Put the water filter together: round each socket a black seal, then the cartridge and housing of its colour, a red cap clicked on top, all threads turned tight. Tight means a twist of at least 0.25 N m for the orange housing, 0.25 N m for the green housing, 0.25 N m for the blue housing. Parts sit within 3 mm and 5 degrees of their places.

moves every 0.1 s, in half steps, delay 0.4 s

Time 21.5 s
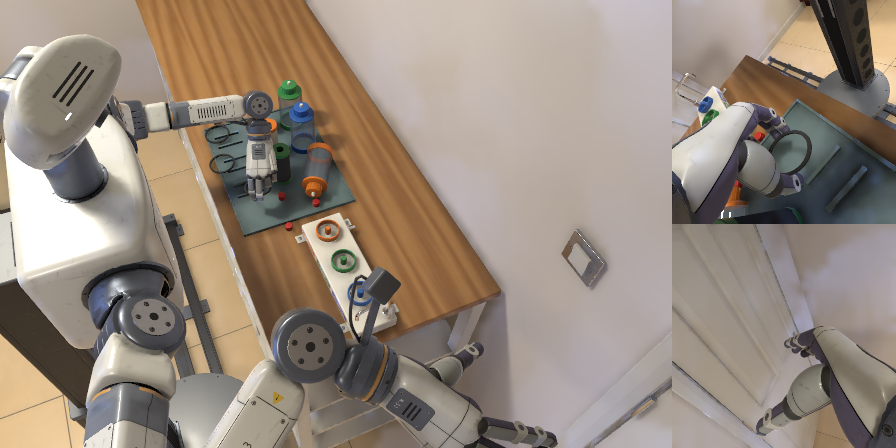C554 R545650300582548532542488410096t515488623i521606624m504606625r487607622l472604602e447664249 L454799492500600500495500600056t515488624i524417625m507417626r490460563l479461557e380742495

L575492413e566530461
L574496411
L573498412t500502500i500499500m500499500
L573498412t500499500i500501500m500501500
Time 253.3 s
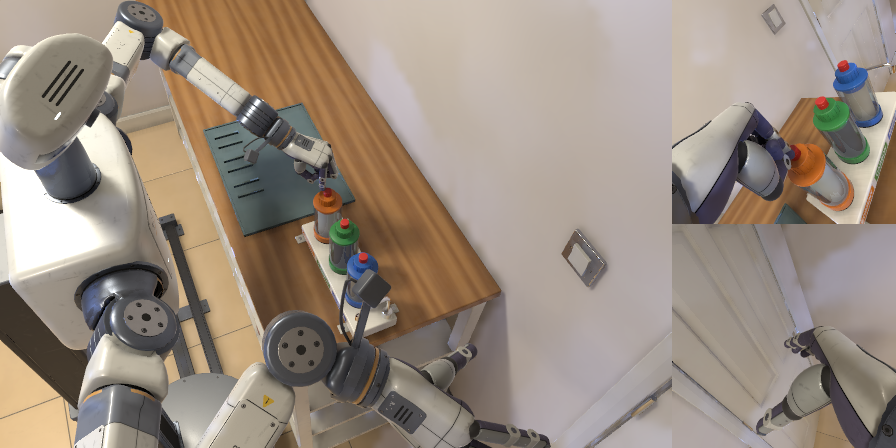C554 R543649300582548532542488410096t515488623i521606624m504606625r487607622l472604602e446663249 L494762465527595486409530528000t521456580i518456623m506456575r490460566l478461560e395695520

Li499496502
L500504500i499495502
L498486499i499494502
L492460497i499494502
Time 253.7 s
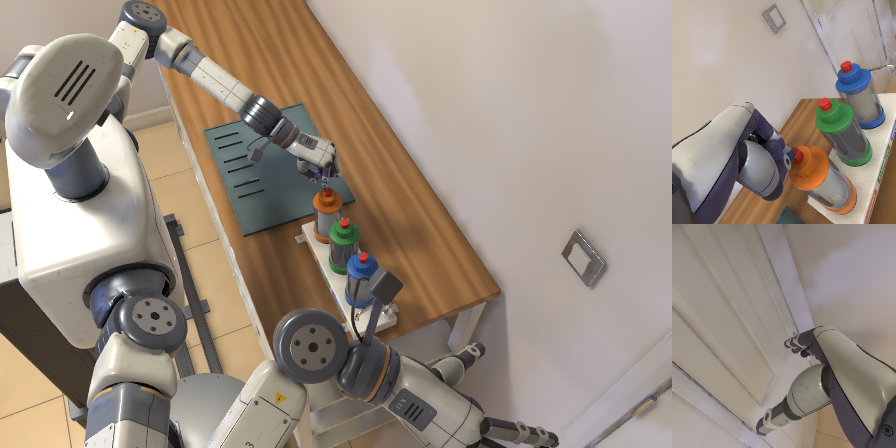C554 R545650300582548532542488410096t515488623i521606624m504606625r487607622l472604602e447663249 L496762466527595486409530528000t521457580i518456623m506456575r490460566l478461560e394695520

L468444487i500498501
L437444475i500502499
L424458469
L430470471
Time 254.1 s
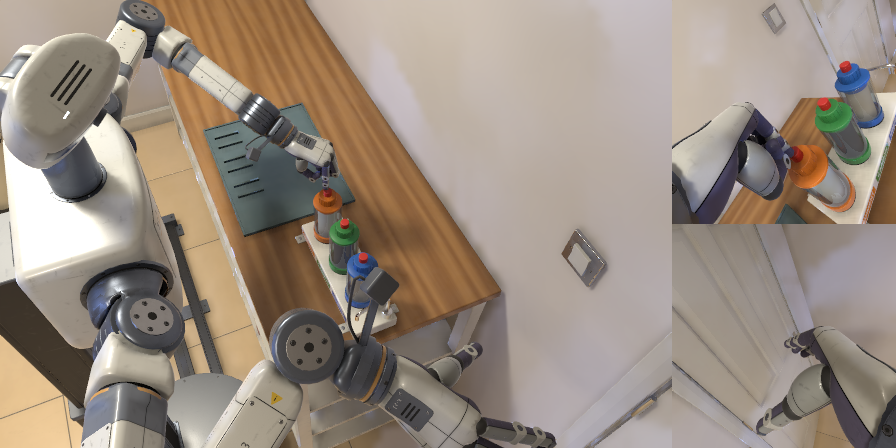C554 R545650300582548532542488410096t515488623i521606624m504606625r487607622l472604602e447663249 L495759466527595486409530528000t521456580i517450625m506456575r490460566l478461560e393693520

L458488482i500502500
L484496492i500502499
Li500501500
hold
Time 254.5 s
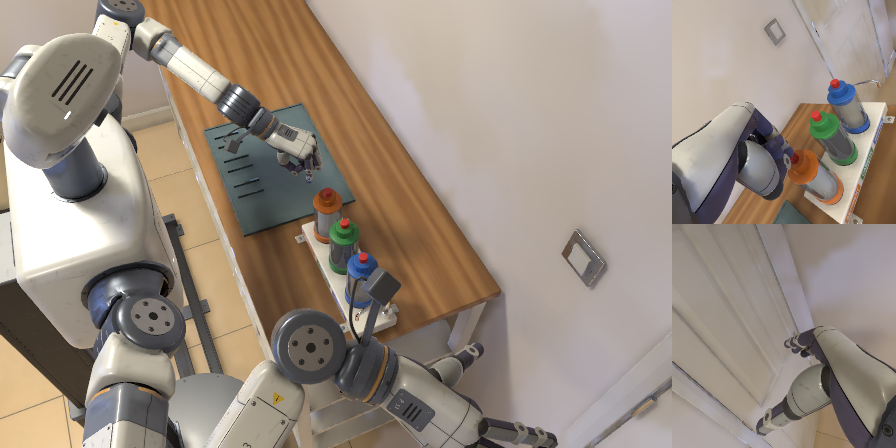C554 R544650300582548532542488410096t515488623i521606624m504606625r487607622l472604602e447663249 L481749460527595487409530528000t521456580i517452624m506456575r490460566l478461560e382689520

Li500499501
hold
hold
L500500500
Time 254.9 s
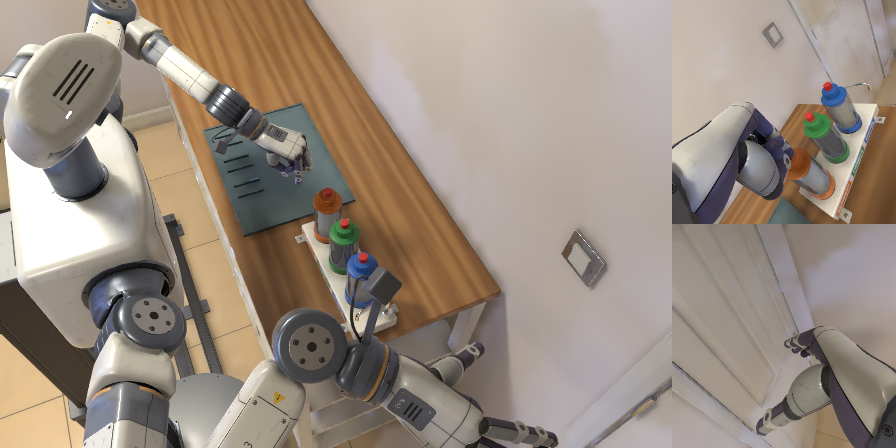C554 R545650300582548532542488410096t515488623i521606624m504606625r487607622l472604602e447663249 L480749460527595486409530528000t521456580i517453624m506456575r490460566l478461560e380689520

L500500500
hold
hold
hold
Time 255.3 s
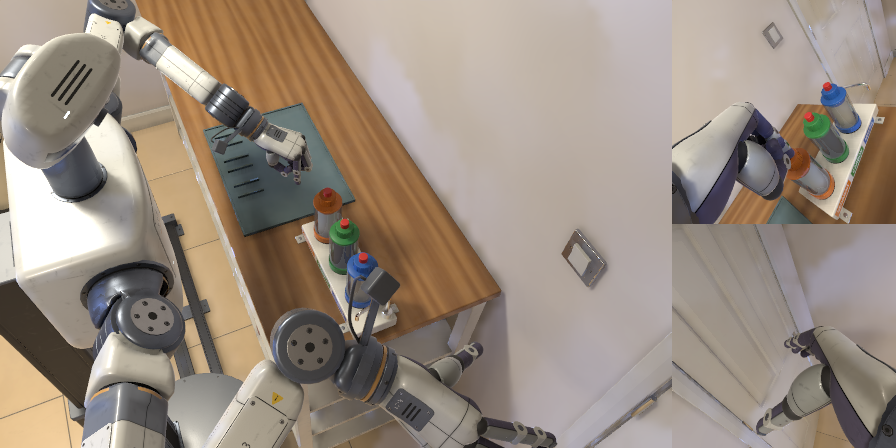C554 R545650300582548532542488410096t515488623i521606624m504606625r487607622l472604602e447663249 L480749459527595486409530528000t521456580i518453624m506456575r490460566l478461560e380689520

Lt500500505i499493502m500500502
Lt498504523i498478505m500498517r500501509l500501503
Lt496524540i498462504m498479540r499493535l501503520
Lt495547537i503455500m498456544r497467552l498481543
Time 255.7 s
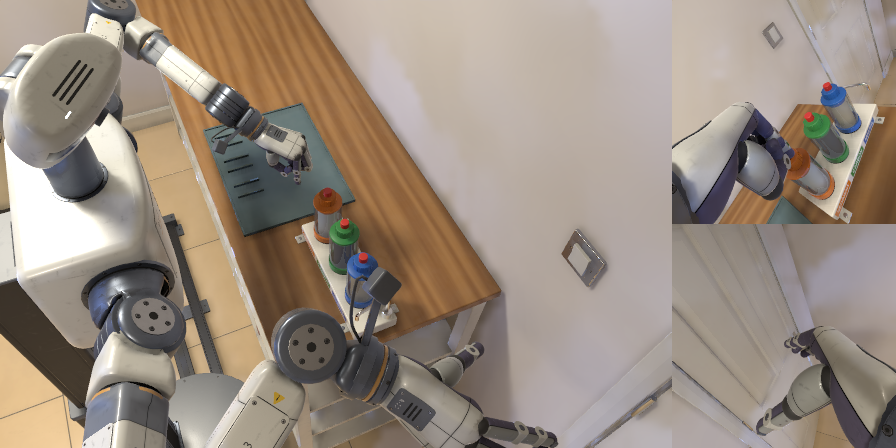C554 R545650300582548532542488410096t515488623i521606624m504606625r487607622l472604602e447663249 L480749459527595486409530528000t521456580i518453624m506456575r490460566l478461560e380689520

Lt496548519i504462496m499447530r498440542l493447542
Lt498532502i505478496m500461511r499447519l493435518
Lt499514497m500478501r499466502l497455497
Lr500486498l501484494
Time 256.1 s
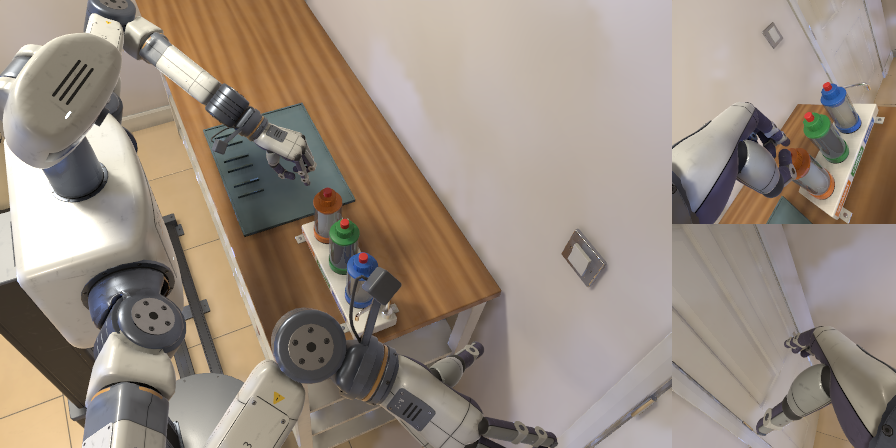C554 R545650300582548532542488410096t515488623i521606624m504606625r487607622l472604602e447663249 L480749459527595486409530528037t517478622i516416629m504436615r489452604l478462585e380689520

Lt500503499r500493499l501496498
Li500499500l500498499
Ll499497499
hold
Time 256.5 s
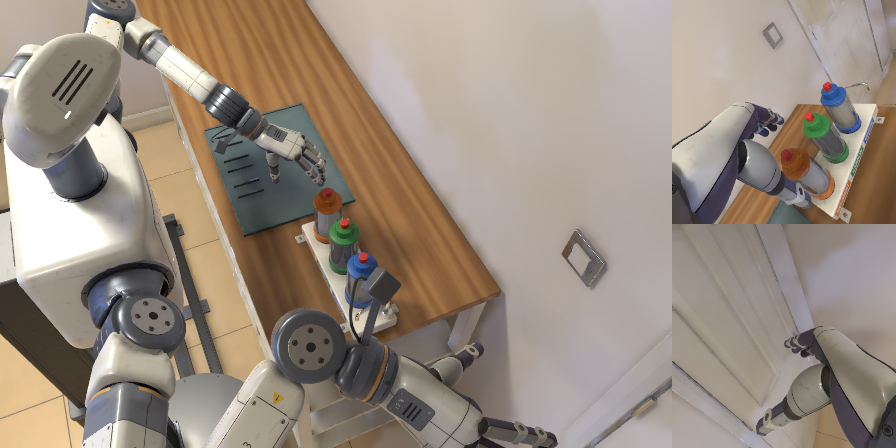C554 R545650300582548532542488410096t515488623i521606624m504606625r487607622l472604602e447663249 L480749459527595486409530528096t515511623i521395624m504395626r487396622l472398603e380689520

hold
hold
hold
hold
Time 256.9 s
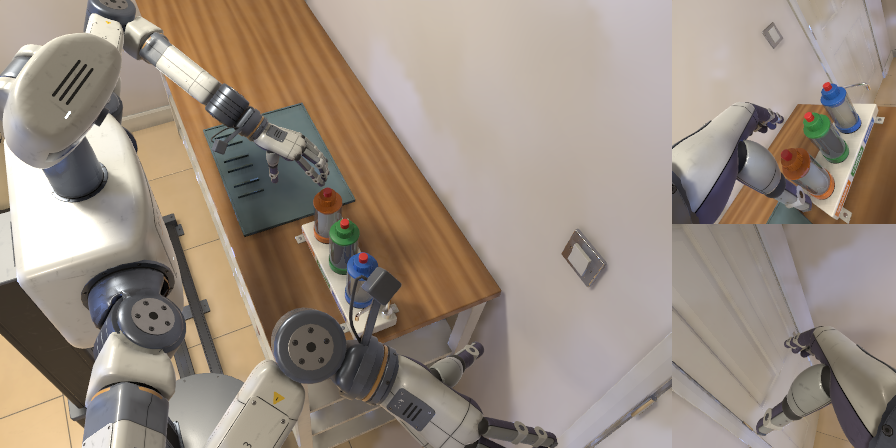C554 R545650300582548532542488410096t515488623i521606624m504606625r487607622l472604602e447663249 L480749459527595486409530528096t515512623i521394624m504394625r488393622l472395602e380689520

hold
hold
hold
hold
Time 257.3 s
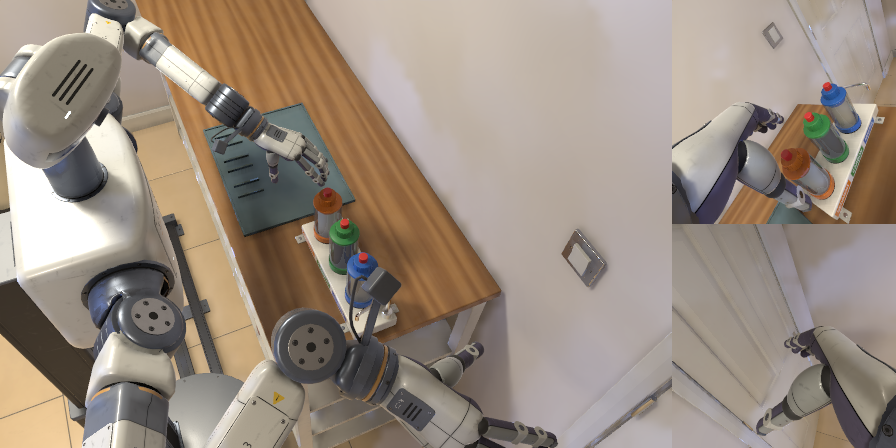C554 R545650300582548532542488410096t515488623i521606624m504606625r487607622l472604602e447663249 L480749459527595486409530528096t515512623i521394624m504394625r488393622l472396602e380689520

done
